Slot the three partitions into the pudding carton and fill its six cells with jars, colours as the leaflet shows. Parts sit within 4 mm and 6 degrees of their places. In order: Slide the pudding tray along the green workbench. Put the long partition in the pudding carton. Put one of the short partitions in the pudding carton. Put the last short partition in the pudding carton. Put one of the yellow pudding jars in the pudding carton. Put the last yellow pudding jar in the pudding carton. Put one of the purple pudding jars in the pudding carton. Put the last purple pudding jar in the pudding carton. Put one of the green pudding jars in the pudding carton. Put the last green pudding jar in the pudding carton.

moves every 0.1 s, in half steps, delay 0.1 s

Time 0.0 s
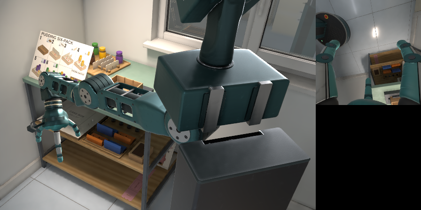C534 R427700469500600500469500595148t500416653i573542653m427542653e471624445

hold
R501502503500502500500
R504510508502506501500
R508522513503516499500e512528502
R514534520505526498500e520556505
R521544526507534498500e528568504
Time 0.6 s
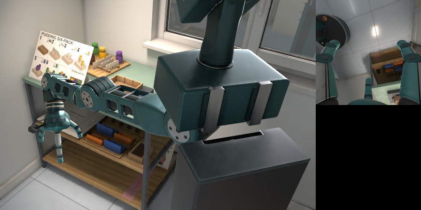C534 R428703471501600502477498597148t500416653i573542653m427542653e472627446

R526550528507542498500e535572502
R534554523505546498500e541580497
R539552516503546497500e545582492
R539546509503542499500
R537538504501538498500
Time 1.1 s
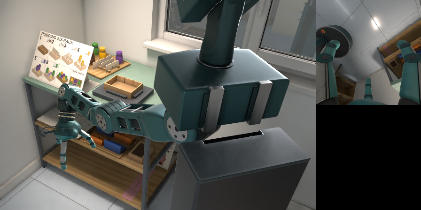C534 R437717477505600505517494598148t500416653i573542653m427542653e482647445

R532528499499532497500
R524520498500522500500
R511510498500512500500
R504504499
hold
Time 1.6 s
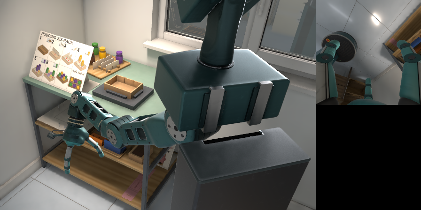C534 R443722476507600503538494592148t500416653i573542653m427542653e490659442

hold
hold
R506502500502504501500t500504500i497498500m503498500
R515506499502510501500t500509500i492495500m508495500
R528514499502518501500t500511500i490494500m510494500
R538520501504526499500t500510500i491495500m509495500
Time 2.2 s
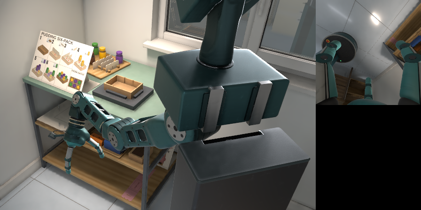C534 R445723476507600504542493591142t500421653i569540653m431540653e492662441

R554520498506532500500t500507500i491495500m509495500
R565514495506536500500t500505500i491495500m509495500
R575510490506536500500t500505500i491495500m509495500
R581504488506536500500t500506500i491495500m509495500
R586500485506538500500t500508500i490494500m509495500
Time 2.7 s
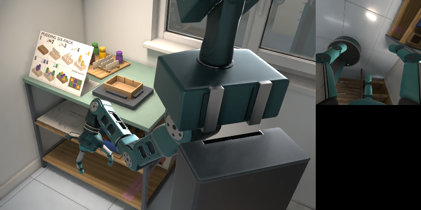C534 R460727475508599507567489574111t500433653i554531653m446531653e506676432

R587498486508538501500t500508500i490494500m510494500
R590498485508536501500t500508500i490494500m510494500
R590496485506536500500t500508500i490494500m510494500
R592494485506536500500t500508500i490494500m510494500
R593494484506536500500t500509500i490494500m511494500
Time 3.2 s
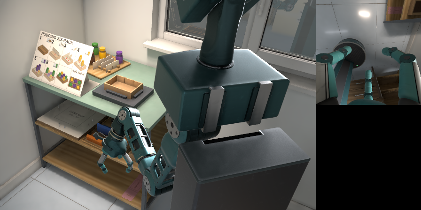C534 R484727471510599510588487545080t500446653i539523653m461523653e523687417

R593494482506538500500t500511500i495497500m505497500
R594492484506538500500t500512500i496498500m504497500
R594492484506536500500
R594492484508536501500t500506498i490494497m511494497
R597490483508536501500t500503500i499499500m501500500
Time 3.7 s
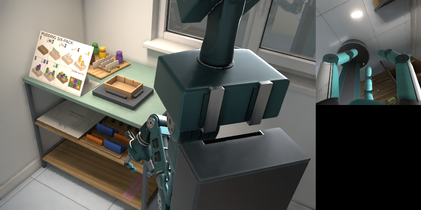C534 R511725467512599512599487511055t500462653i530517653m470517653e533691402

R597490483506536500500t500505499i496498499m504498499
R597490483506536500500t500502501i504502501m496502501
R599490484508538501500t500501500
R599488484508538501500
R601486484506536500500
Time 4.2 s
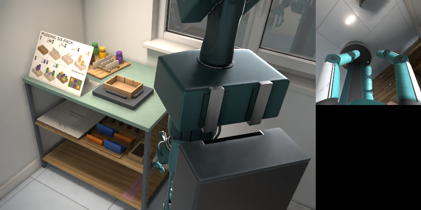C534 R538722462514598515596490475048t500467652i527516652m473516652e535692390

R601486484506536500500
R603486485508536501500
R603486483508536501500
R603486483508536501500
R603484483506536502500
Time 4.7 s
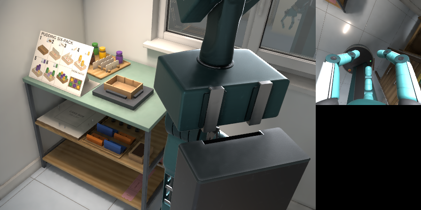C534 R565718457517597517582496443050t500466652i529517652m472516653e535692391

R603482483506536502500
R600482482506534502500
R591484483506530502500
R573484485506524502500
R555486487504518501500
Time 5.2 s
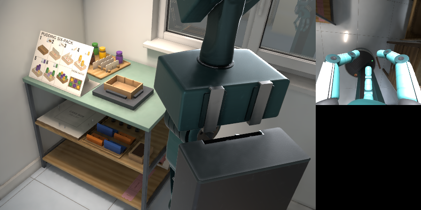C534 R592713451519597517559503419050t500466652i529517652m472516653e544691397

R537490490502512501500
R523494495500508500500
R511498500
hold
hold
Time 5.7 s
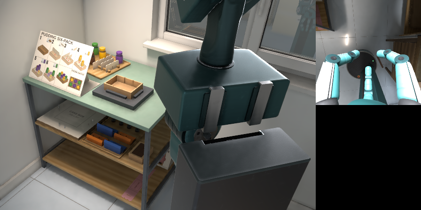C534 R602711449519597517550505414050t500466652i529517652m472516653e549691399

hold
B501500501
B505500504
R500500500 B511500508
B516500512
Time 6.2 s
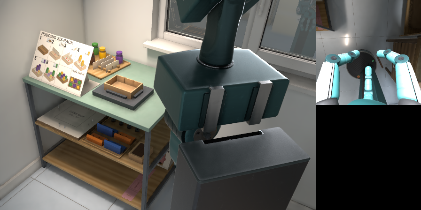C534 R601711451520597517551505414050t500466652i529517652m472516653e549691400

B521500517
B527501521
R497500501 B532501525
B537501527
B542501530
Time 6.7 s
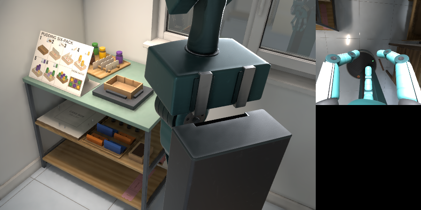C534 R590711468518597519557505418050t500466652i529517652m472516653e543691412

B546501534
B550502538
B554502542
B558502543
B561503545
